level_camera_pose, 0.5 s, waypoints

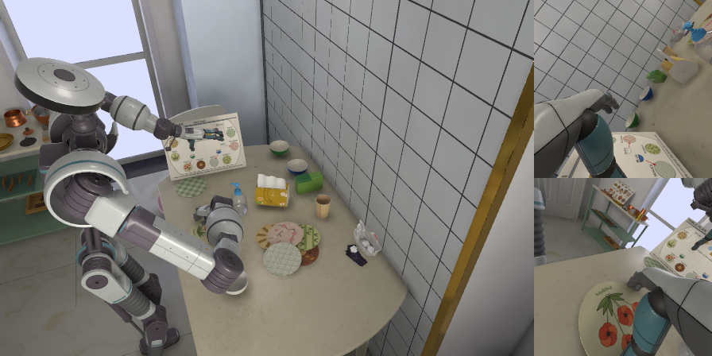R -337 1435 1372, -1 100 2, -66 -2 76, 119, tips 20 -31 142, 30 147 143, 6 150 143. L -362 1244 1797, 39 82 41, -91 40 6, 119, tips 21 31 142, 30 -147 142, 6 -147 143. Base. Camera 1441, -3 64 77, 100 4 0
R416859593499600502434498576119t500500500i500500500m500500500 L410811699539582541409540506119t500500500i500500500m500500500 B500500500

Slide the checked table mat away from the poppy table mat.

R416861592500600501435499576119t501503502i500495502m500494502 L392834688518597518402517507119t500501499
